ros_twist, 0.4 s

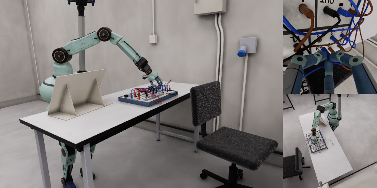R 525 524 851, 26 59 -76, 33 69 64, 6, tips 0 -17 146, 8 3 143, -7 1 142. Base. Camera 1478 -846 1174, -63 74 -23, 77 64 -3

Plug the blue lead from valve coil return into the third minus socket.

twist: {linear: {x: 0.001, y: 0.000, z: -0.012}, angular: {x: 0.00, y: -0.02, z: 0.01}}
gripper: {position: 0.000}
thumb: {thumb_x: 0.000, thumb_y: 0.000, thumb_z: 0.000}
index: {index_x: 0.000, index_y: 0.000, index_z: 0.000}
middle: {middle_x: 0.000, middle_y: 0.000, middle_z: 0.000}
cmd_vel: {linear: {x: 0.000, y: 0.000}, angular: {z: 0.000}}
